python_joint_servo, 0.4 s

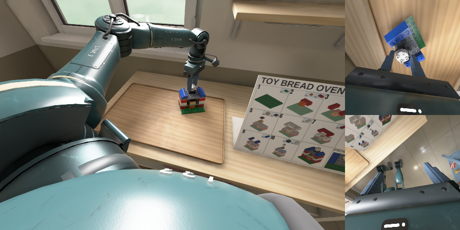R joints -21 137 35 106 -47 83 -143, 397 -263 329, 0 0 -100, 0 -100 0, 110. L joints 100 42 -111 69 -77 81 -64, 565 319 125, -1 0 -100, -100 -4 1, 42. Torso joints 369. Base. Head 40 48. Camera 90 51 495, 52 43 -74, 64 -77 0
right.servo_j([-0.359, 2.392, 0.614, 1.854, -0.816, 1.456, -2.498])
right.gripper.move(0.110)
left.servo_j([1.751, 0.737, -1.932, 1.201, -1.347, 1.409, -1.110])
left.gripper.move(0.042)
torso.move(0.369)
base.move(0.000, 0.000, 0.000)
head.move(0.697, 0.833)

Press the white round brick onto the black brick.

right.servo_j([-0.359, 2.393, 0.615, 1.853, -0.815, 1.457, -2.499])
left.servo_j([1.904, 0.804, -1.938, 1.382, -1.312, 1.504, -1.005])
left.gripper.move(0.094)
